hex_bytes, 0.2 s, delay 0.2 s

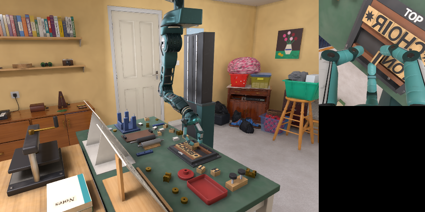R 188 457 953, 22 90 -38, -44 44 78, 37, tips 0 -27 152, 23 13 152, -23 13 153. Base. Camera 526, -1 26 97, 100 3 0

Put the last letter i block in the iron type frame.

7FB81181B7F58107F9DA9800800800800800800800800800800800800
